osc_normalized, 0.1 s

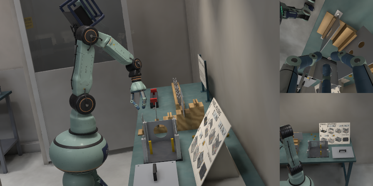R 294 106 1025, 7 -30 -95, 100 1 7, 23, tips 0 -19 147, 17 9 146, -17 10 146. Base. Camera 454 -1988 1636, -7 97 -24, 99 4 -13

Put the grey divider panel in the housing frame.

[-0.010, 0.017, -0.050, -0.008, 0.004, -0.001, 0.68, 0.000, 0.000, 0.000, 0.000, 0.000, 0.000, 0.000, 0.000, 0.000, 0.000, 0.000, 0.000]
